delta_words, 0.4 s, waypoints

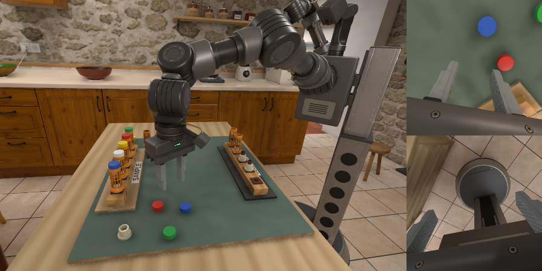R 361 78 1147, 0 100 0, 58 0 82, 110. L -64 306 442, 1 100 1, -71 1 -71, 45. Base. Camera 1222, 2 38 92, 100 -5 0

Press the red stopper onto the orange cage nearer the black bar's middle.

R away 1 tipaway 0 L left 28 down 18 near 41 tipaway 0 B500500500
